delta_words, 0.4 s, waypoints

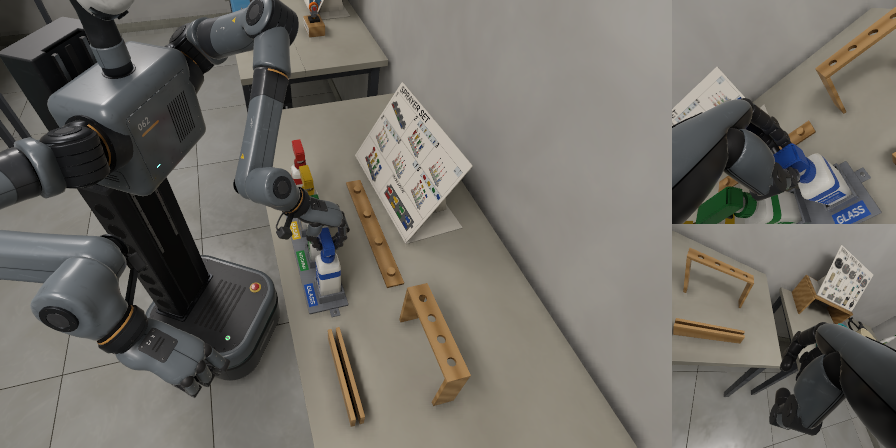R -218 635 237, -1 100 0, 94 1 -33, 11, tips 17 27 107, 26 65 109, 6 44 74, -13 40 67. L -18 746 573, 1 100 -1, -96 1 -27, 20, tips 17 -27 123, 25 -62 125, 6 -63 124, -14 -43 56. Base. Camera 1720, 0 76 65, 100 0 0

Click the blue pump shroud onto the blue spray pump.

R right 0 open 1t500500500i499500500m500500500r500500500 L right 2 down 2 away 1 close 15t504472490i499515495m500513494r500500500 B500500500
